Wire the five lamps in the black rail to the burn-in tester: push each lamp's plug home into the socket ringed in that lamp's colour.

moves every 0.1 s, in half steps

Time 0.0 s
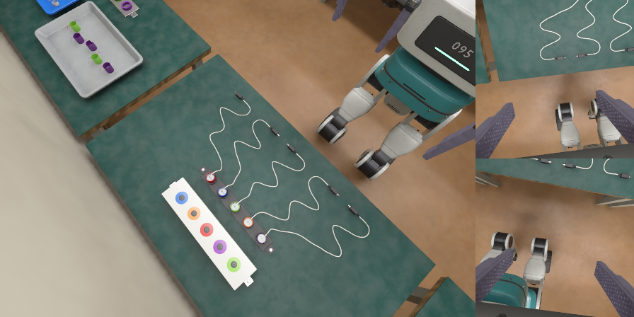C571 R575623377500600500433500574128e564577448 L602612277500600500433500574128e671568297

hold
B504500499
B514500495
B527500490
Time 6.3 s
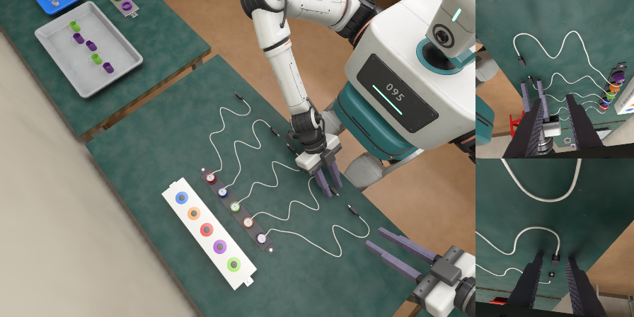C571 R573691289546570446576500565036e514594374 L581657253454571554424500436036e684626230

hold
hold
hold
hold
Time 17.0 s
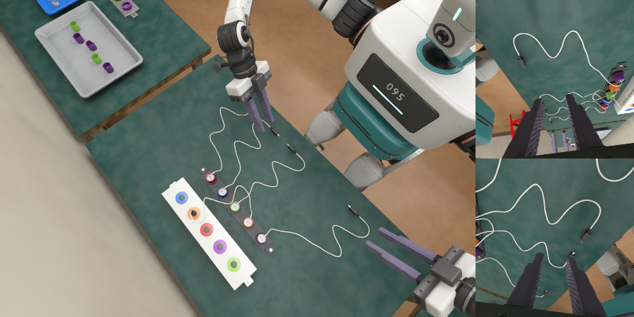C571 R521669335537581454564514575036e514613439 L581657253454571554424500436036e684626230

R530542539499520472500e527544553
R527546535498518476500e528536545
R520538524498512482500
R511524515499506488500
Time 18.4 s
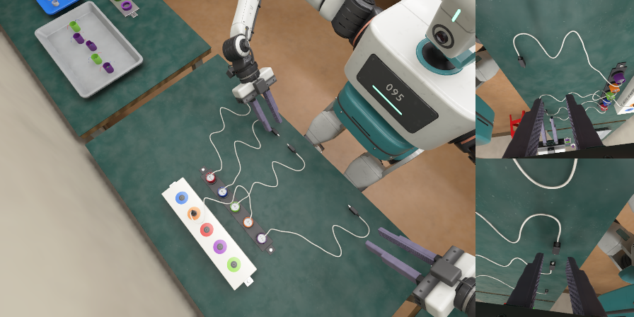C571 R528685342546571446576500565036e520623448 L581657253454571554424500436036e683626230

R507534493
R502524496
R500512498
hold
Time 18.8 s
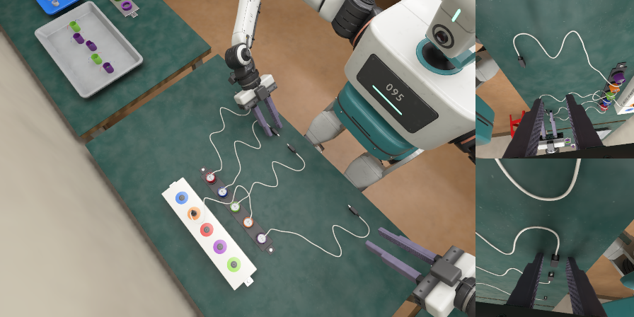C571 R530692341546571446576500565036e518624447 L581657253454571554424500436036e683626230

R500500500500500500464
hold
hold
hold
hold
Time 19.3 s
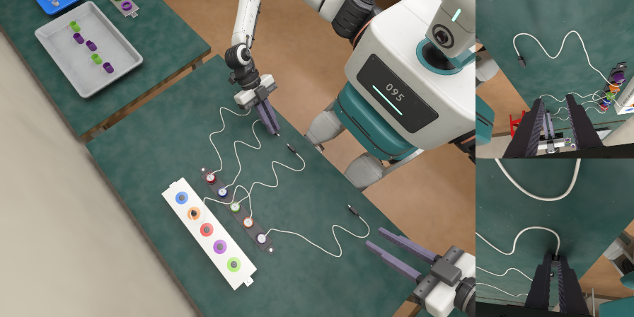C571 R530691341546571446576500565011e518624447 L581657253454571554424500436036e683626230

hold
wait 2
R496488500500496504500
R490474499499492510500
R484456500498486518500
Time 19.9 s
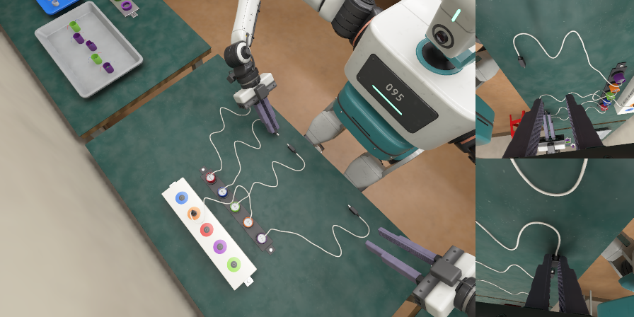C571 R529689341545572447574503567011e518623447 L581657253454571554424500436036e683626230

R480444500498480522500
R474440497496478526500
R470442495495476528500e493470485
R466446495497476526500
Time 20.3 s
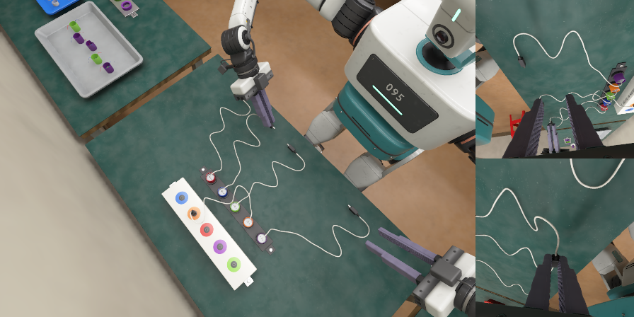C571 R523676340538579452560518578011e518618445 L581656253454571554424500436036e683626230

R463452492497478526500
R461460488495478528500
R459464486495476528500
R455466484495476528500
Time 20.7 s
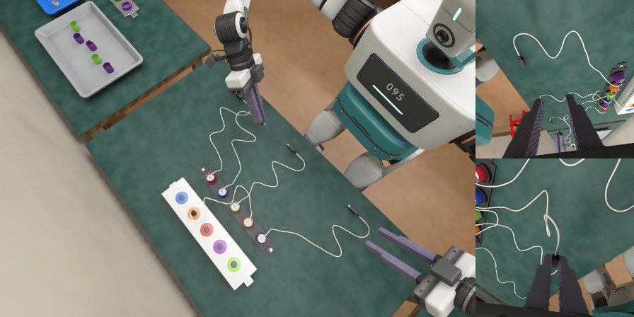C571 R514666338529585456540531586011e515612440 L581657253454571554424500436036e684626230

R453470483495478528500
R453474483497478528500
R452476481497478528500e493476473
R452476479495478528500e494478475
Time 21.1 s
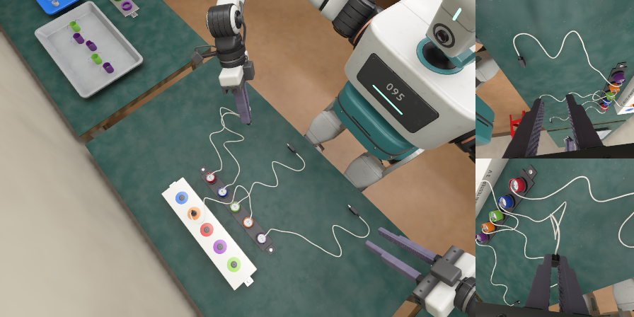C571 R504660334518589458516539591011e513608434 L581657253454571554424500436036e684626230

R452476477495478528500e494482475
R452478475495478528500e493484473
R453480471495478528500e493486473
R453484469495478528500e493488471
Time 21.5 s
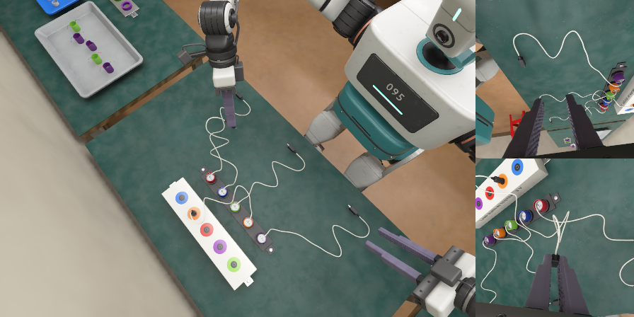C571 R493655329507590458491543590011e511604428 L581656253454571554424500436036e683626230

R455484468497476528500
R456484462495476528500
R454488459495478528500
R454490457495478528500
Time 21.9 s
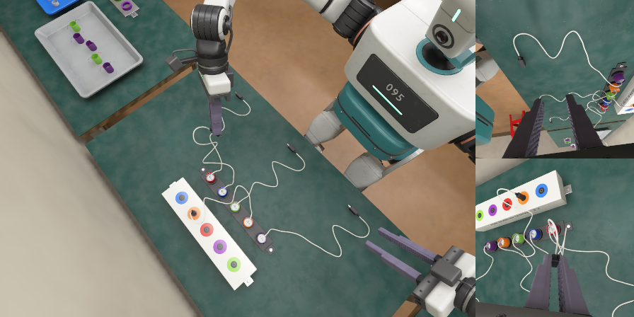C571 R482652321496590456466540585011e509602421 L581657253454571554424500436036e683626230

R456490454495478528500
R457492450495478528500
R457494446495478528500e494494463
R457496444495478528500e494496461
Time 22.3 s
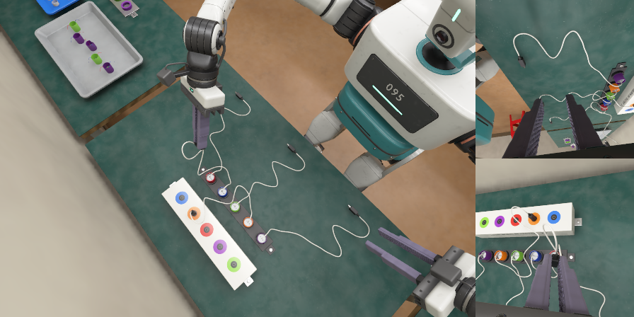C571 R472650309485586451444533576011e507602412 L581657253454571554424500436036e683626230

R459498444495478528500e494502461
R457500444495478528500e494506463
R459500444495478528500
R463508442495478528500
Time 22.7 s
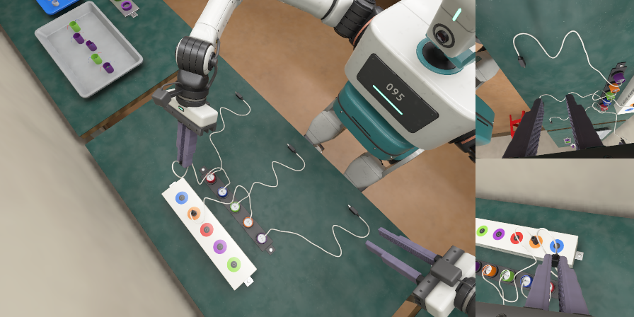C571 R463650297477581446425521563011e506603403 L581656253454571554424500436036e683626230

R465522444495478528500
R473544451496480526500
R482562460496482524500
R493574469496484520500
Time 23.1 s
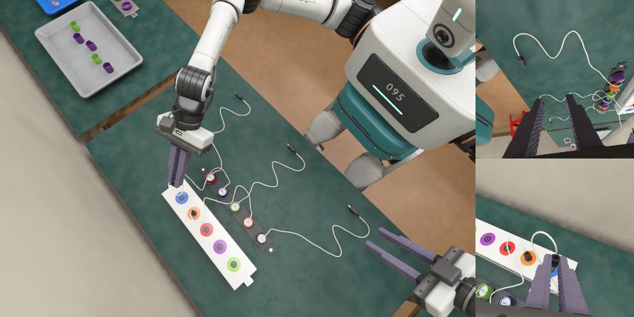C571 R457659286471574440413506550011e503609397 L581657253454571554424500436036e684626230

R500572480497488514500
R501554488497494508500
R503534494498496504500
R502518496500498502500
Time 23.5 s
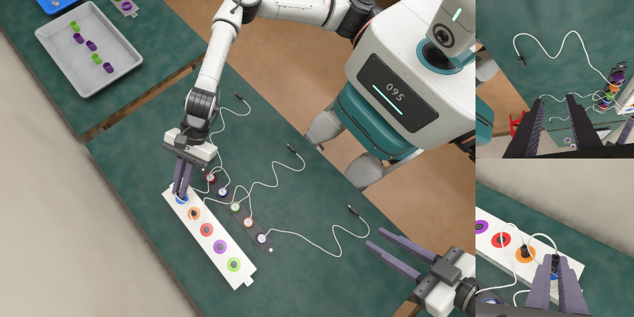C571 R457671282470571436410501544011e502615396 L581657253454571554424500436036e684626230

hold
R500502500
hold
hold
hold
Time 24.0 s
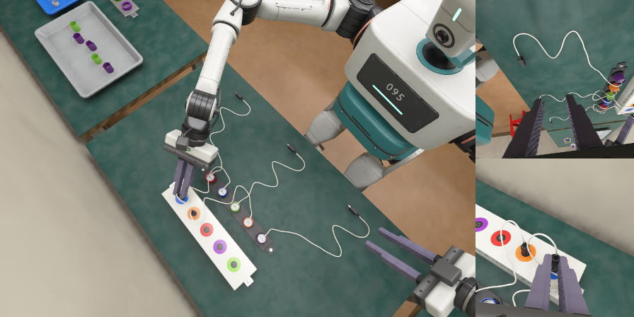C571 R457672282469571436410500544011e502615396 L581657253454571554424500436036e684626230

R498504500e502494500
R498508500
R500510500
R500510500
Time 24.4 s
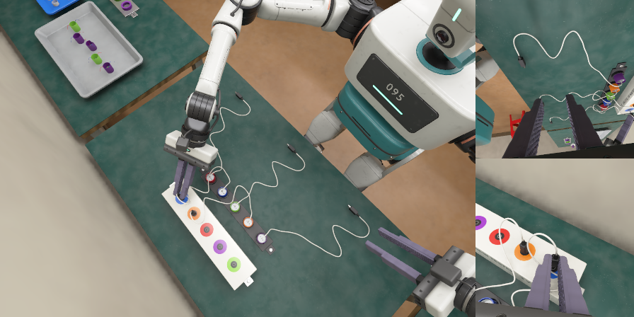C571 R457674282469571436410500544011e502615395 L581657253454571554424500436036e684626230

R500510500
R500510500
R500512500
R500516500
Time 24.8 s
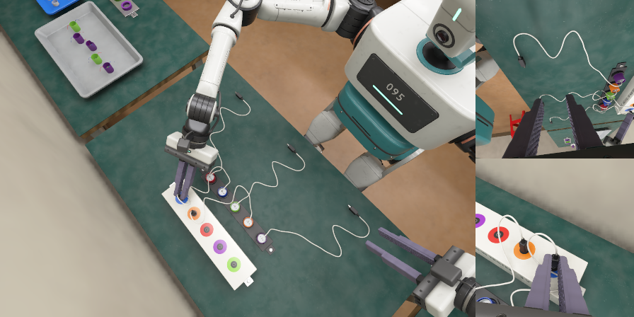C571 R457676282469570436410500544011e502616395 L581656253454571554424500436036e683626230

R500526502502500500500
R500536502506500499500
R500540500508500497500
R500540500
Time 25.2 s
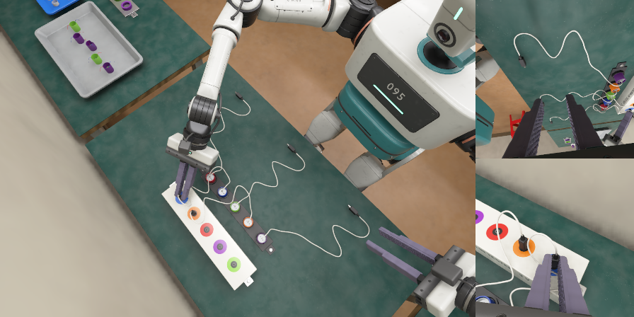C571 R457678282469571436410500544011e502617395 L581656253454571554424500436036e684626230

R500532500506500497500
R500530502
R500520500504500496500
R500508500500500498500
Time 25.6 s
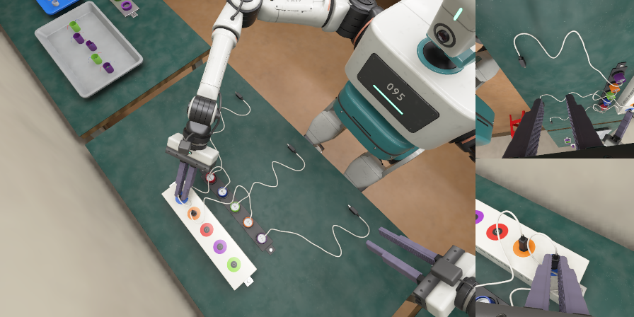C571 R457678282469571437410500544011e502617395 L581657253454571554424500436036e684626230

R500502500
R500496500500500500500
R500494498
hold
hold
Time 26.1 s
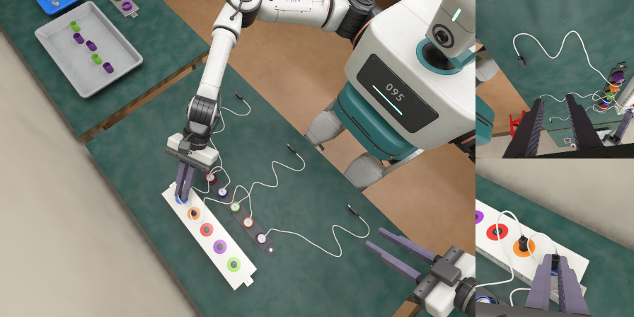C571 R457678282469571437410500544011e502617395 L581657253454571554424500436036e684626230

R500494500498500500519
hold
hold
hold
hold
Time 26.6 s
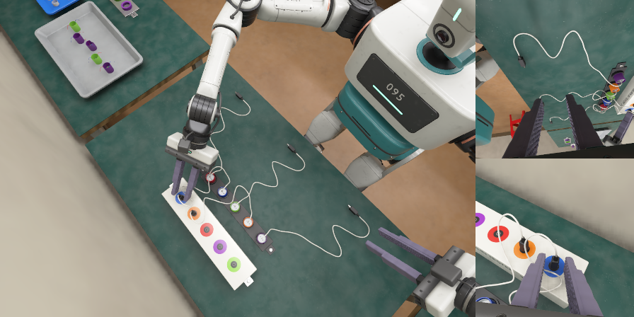C571 R457676282469570436410500544030e502617395 L581656253454571554424500436036e683626230

hold
R500502500
hold
hold
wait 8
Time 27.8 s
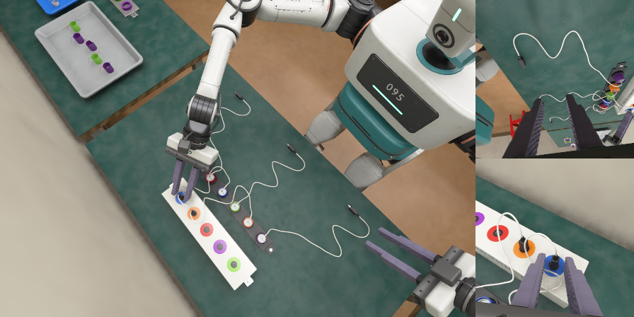C571 R457677282469570436410500544030e502617395 L581657253454571554424500436036e684626230

Le502504502
Le502506500
hold
Le502502500
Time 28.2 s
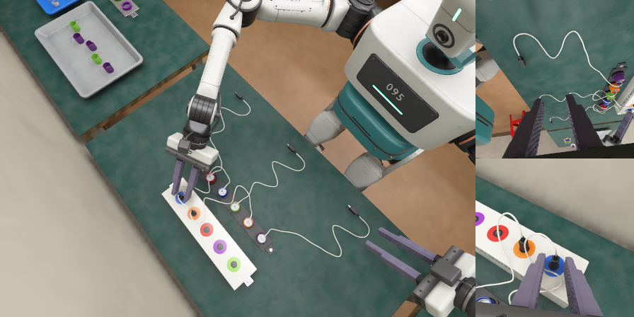C571 R457677282469570436410500544030e502617395 L581657253454571554424500436036e683627230

R500496502 L498500504e500500500
R505482511500502498500 L486500519e494498495
R510464523500504496500 L474502538e485492490
R514444540501506494500 L460504558
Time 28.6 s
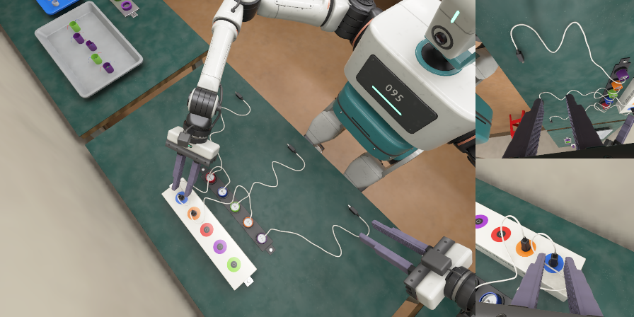C571 R458671286469571437411502546030e502615398 L577657259454571554424500436036e682626229

R517434556501508490500e507460549 L448506575e450526473
R511442573501512486500 L444506585
R504456587502514484500 L429512606
R495474598504514482500 L413512628
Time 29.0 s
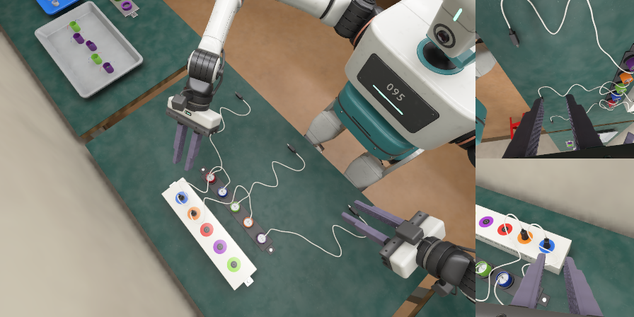C571 R460659303470575440416510554030e505609412 L567659274456573553423500436036e672626225

R488486603504516482500 L411506634
R486492603502516482500 L432504602
R490488604502516482500 L442504585
R488488605504516482500e524504561 L441506587e396490500
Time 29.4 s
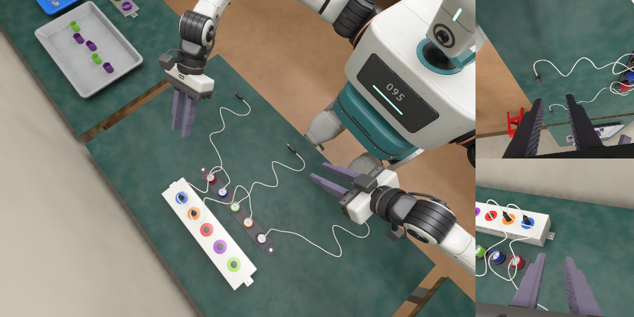C571 R458656323473578444425519563030e509611428 L553660296455571554423500436036e645632220

R486492603504516482500 L441506587
R488490603504518482500 L441506587
R488490603504518482500 L439506587
R486488603502516482500 L439506587
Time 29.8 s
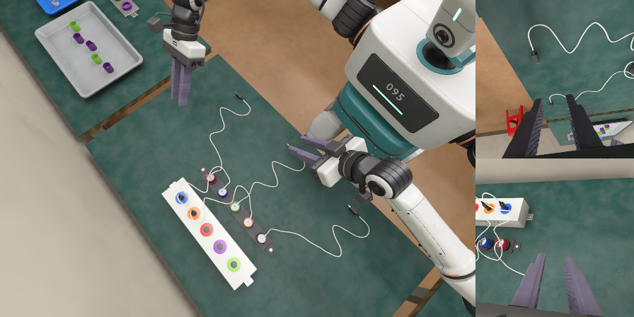C571 R455654350478583449438528574030e515613440 L538661318455571554423500436036e620629225

R488488603502516482500 L440508585
R488490603504516482500 L440508585e407484551
R488488601504516482500 L440508585
R488488601504518482500 L440508585
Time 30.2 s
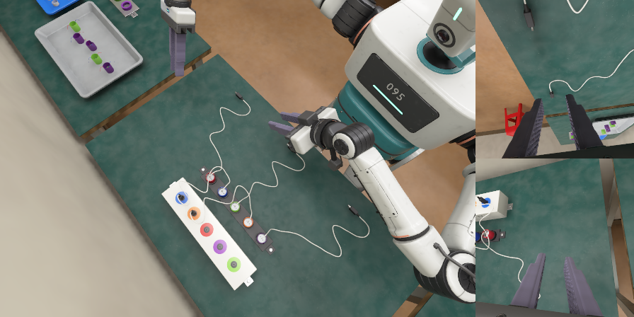C571 R453651373483586453453535581030e520616448 L525663338455571554423501436036e598627237

R488490599504518482500 L440512585
R489490591504514484500 L440518583
R490490579503512486500 L440528581
R492494558503510490500 L442538577
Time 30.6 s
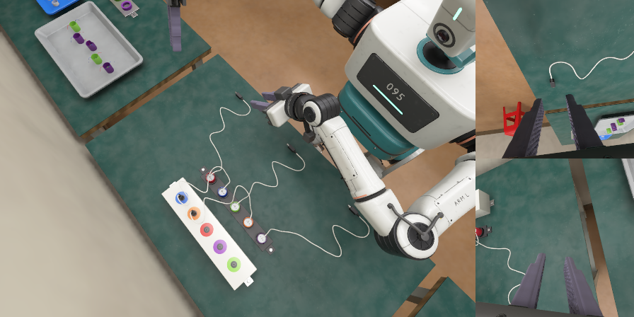C571 R451649390488589455465538585030e522618451 L514666356455571554423501436036e581628254

R497496534503506494500 L445548571
R499498514 L450552563500498502500
L459550550
L471538531
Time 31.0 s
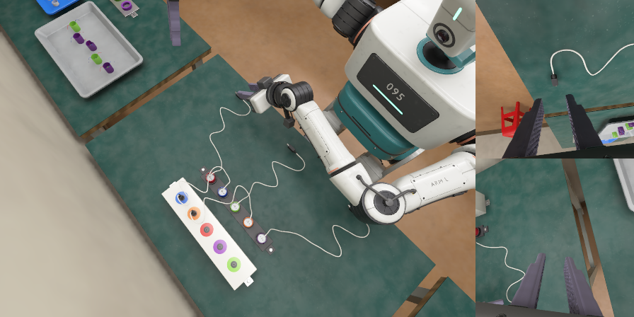C571 R451648395489589456468538587030e522618451 L504678372455571554424501436036e573633270

R500500500 L483524514
L491512505
L496506502
hold
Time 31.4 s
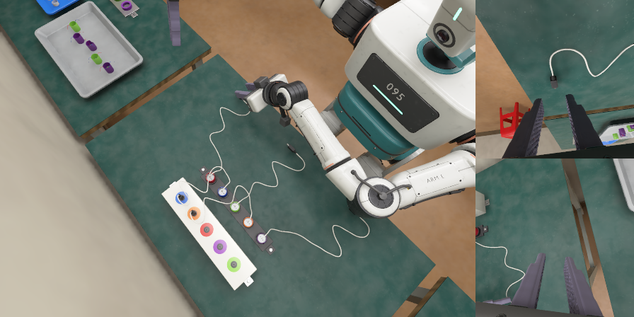C571 R451648395489589457468538587030e522618451 L502680374454571554424500435036e572635273

L498502498
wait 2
L496516504
L491532507
L489540509500498500500
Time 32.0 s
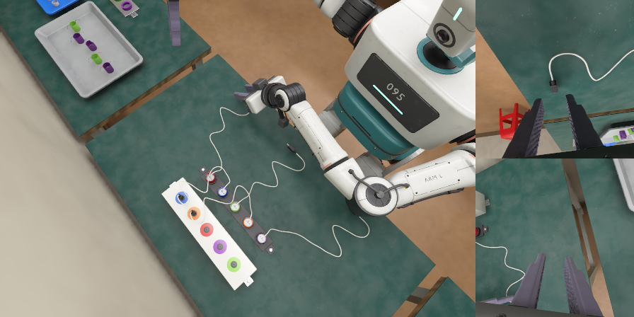C571 R451648395489589457468538587030e522618451 L501684374454571554424500435036e572637274

L491542509
L493534507
L496522504
L500512502e498498504
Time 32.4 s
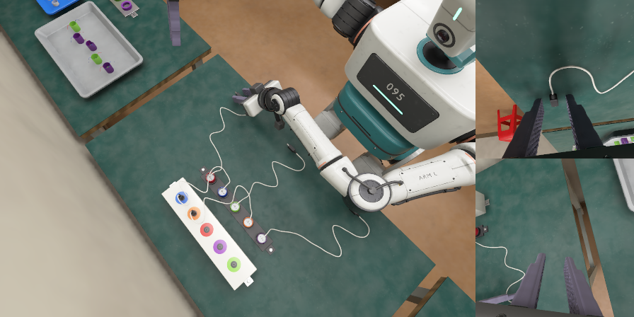C571 R451648395489589457468538587030e522617451 L499691376454571554424500435036e572641277

Re502494500 L500504500
hold
L500502500500500500464
hold
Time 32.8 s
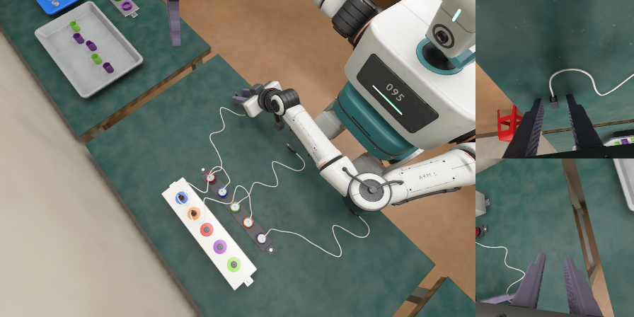C571 R451648395489589457468538587030e523617451 L499692376454570554424500435035e572640277

hold
hold
hold
hold
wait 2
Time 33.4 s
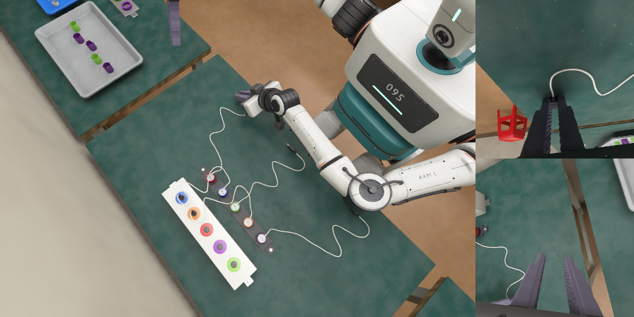C571 R451648395489589457468538587030e523617451 L499692376454570554424500435011e572640277

L498488496494504501500
L497472492488508501500
L495452487484514502500
L494442481477518506500
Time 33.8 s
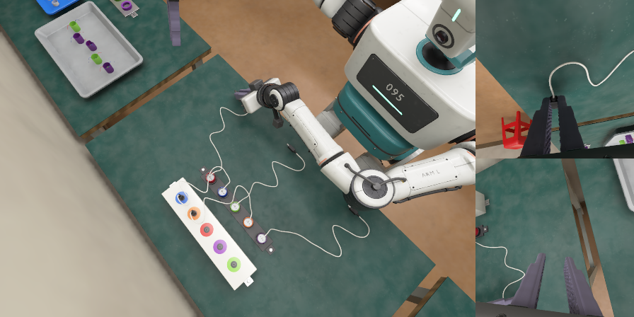C571 R451648395489589457468538587030e523617451 L499686374456574551420494440011e571634278

L494438475475522506500
L495442471473522505500
L491448465473522505500
L490456459471522505500
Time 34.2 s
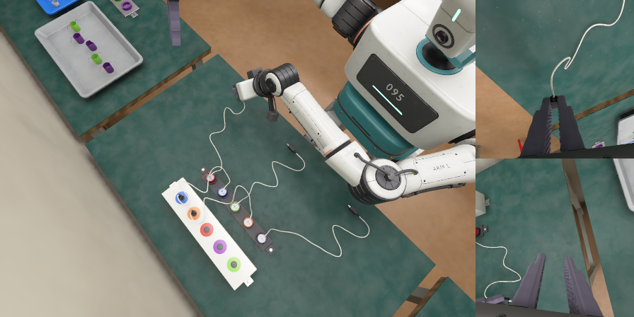C571 R451648395489589457468538587030e523617451 L497673368460581542412479457011e570623280

L489464453471524507500
L489468449473524507500
L487474443473522505500
L488480441471522505500
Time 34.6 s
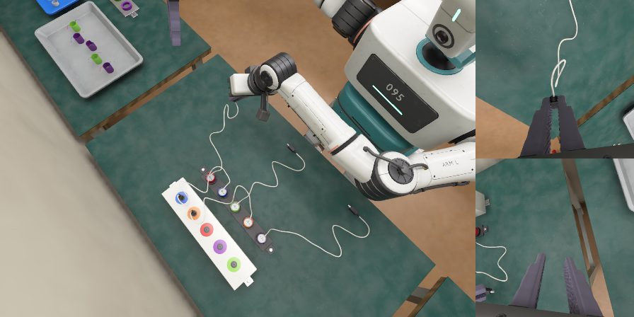C571 R451648395489589457468538587030e523617451 L495666356463587531408468479011e571616281

L488482439471522507500
L488482437473522507500
L488484437473522505500
L486484434471522505500
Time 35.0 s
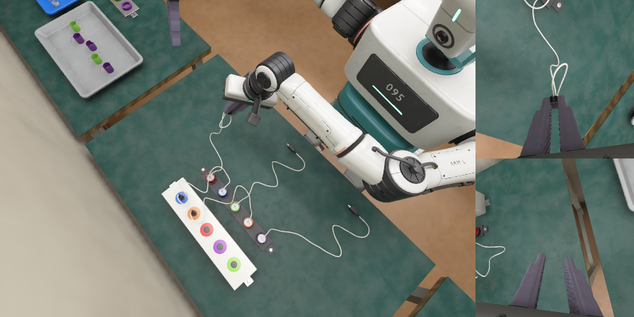C571 R451648395489589457468538587030e523617451 L492662342462591519408461503011e572611279

L486486432471522505500
L487486428471522505500
L487488426473522507500
L487488426473522507500
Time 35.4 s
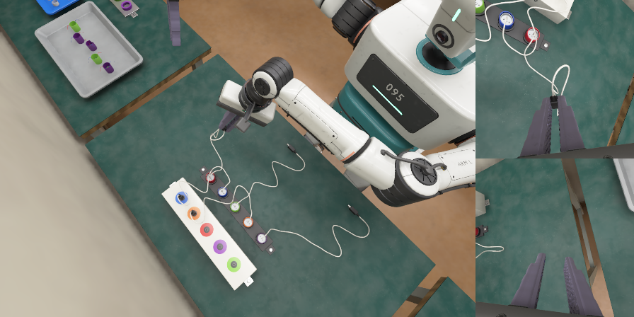C571 R451648395489589457468538587030e523617451 L489658326460591506413460527011e574608276

L485490422471522505500
L486492420471522505500
L486492418473522505500
L486494414473522505500
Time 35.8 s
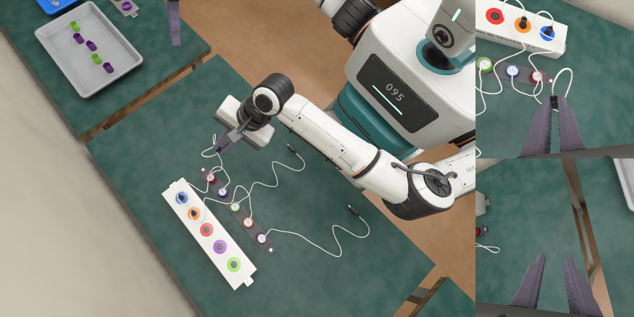C571 R451648395489589457468538587030e523617451 L486657311456590495420463548011e577606270

L485496410471522507500
L485498408471522507500
L485496410473522505500
L485498410473522505500
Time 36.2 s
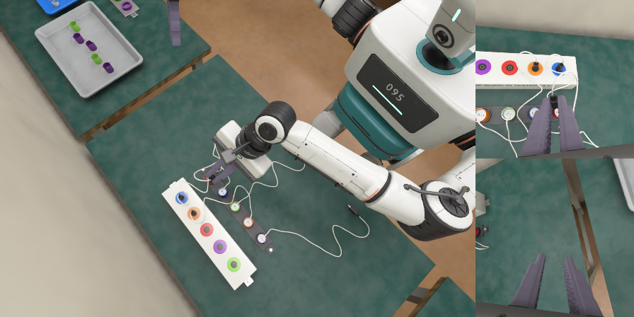C571 R451648395489589457468538587030e523617451 L482656288449584484434473570011e581605262

L485500410473522505500
L486504412471522505500
L488518418471522507500
L489538429473522507500
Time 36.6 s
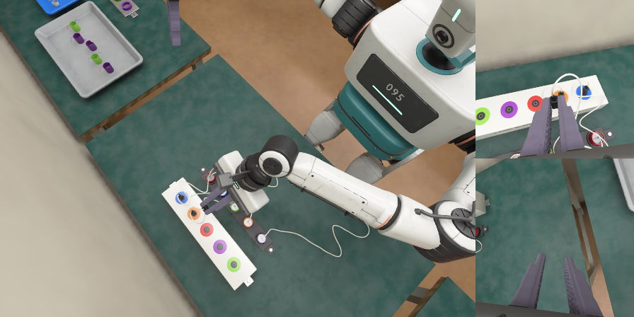C571 R451648395489589456468538587030e523617451 L478657269441577476448488585011e586607253

L491556447477518506500
L495564465482516504500
L498552482488512503500
L499532490494506501500
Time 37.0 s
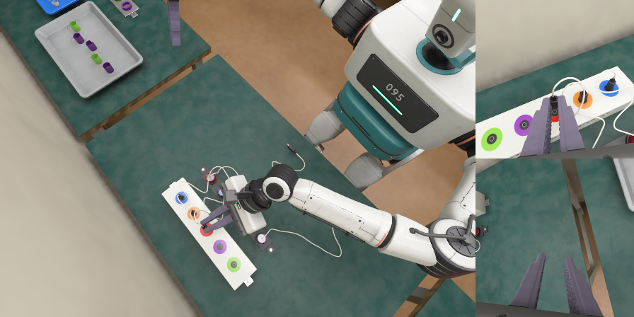C571 R451648395489589457468538587030e523617451 L477670260435571473460499592011e589613247

L498518496
L498508498498500500500
L500502500
hold
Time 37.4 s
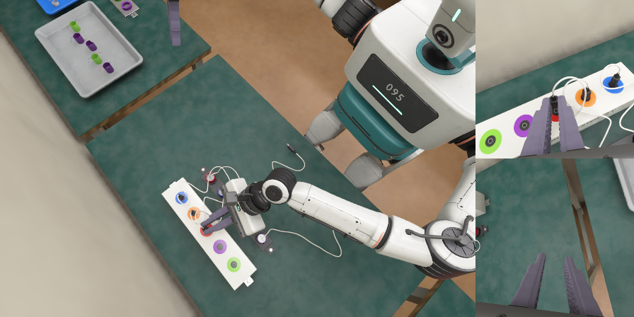C571 R451648395489589457468538587030e523617451 L477672259435571472461500592011e588615247

hold
hold
L502504500
L502510498
L502512498
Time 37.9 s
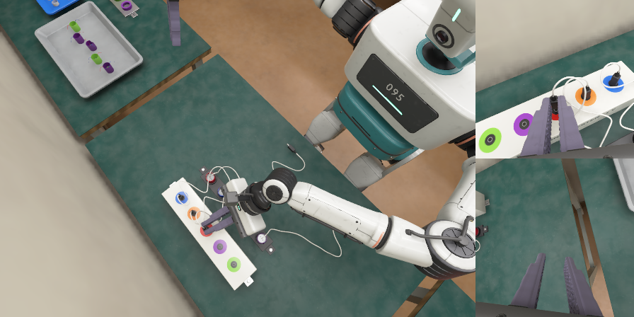C571 R451648395489589457468538587030e523617451 L477673259435571472461500592011e588615247

L500510500
L500510500
L500510500
L500512500
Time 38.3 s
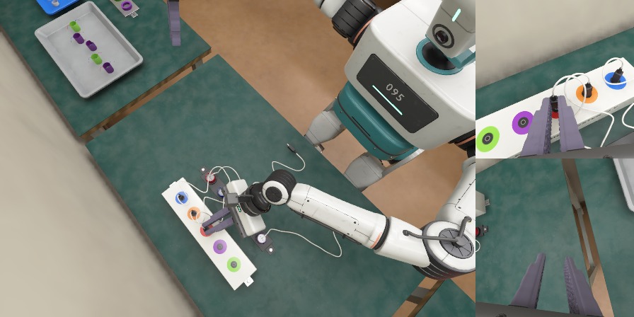C571 R451648395489589457468538587030e523617451 L477675259435571472461500592011e588616247

L500516500
L500524500502500498500
L500532500503500494500
L500536500503500492500
